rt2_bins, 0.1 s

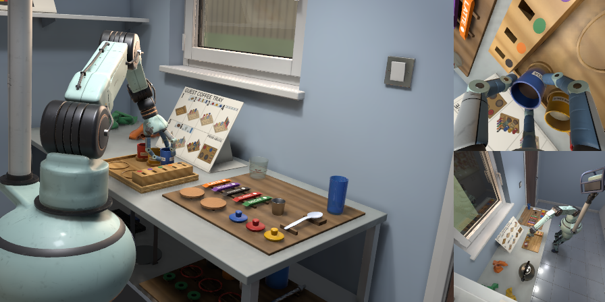R 510 407 77, 28 -29 -92, -20 91 -35, 49, tips 0 -31 146, 28 17 146, -29 16 146. Base. Camera -405 -921 560, 65 71 -28, 75 -66 5

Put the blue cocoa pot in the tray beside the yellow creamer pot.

0 128 128 124 128 128 128 194 128 128 128 128 128 128 128 128 128 128 128 128
